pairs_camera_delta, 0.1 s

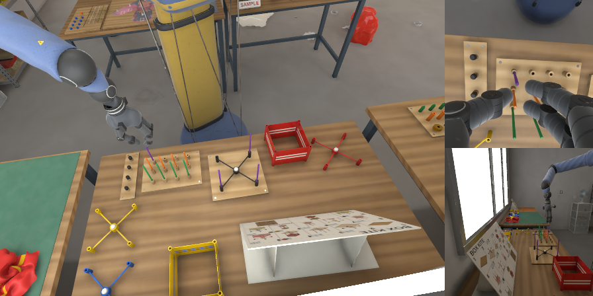R -309 -29 903, 14 53 84, 98 -19 -4, 14, tips 0 -19 177, 15 17 178, -15 17 178. Base. Camera 869, -7 -60 -80

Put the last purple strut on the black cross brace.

position x=+0 y=+4 z=+6 thumb thumb_x=+0 thumb_y=+0 thumb_z=+0 index index_x=+0 index_y=+0 index_z=+0 middle middle_x=+0 middle_y=+0 middle_z=+0 | base forward=+0 left=+0 turn_left=+0.0
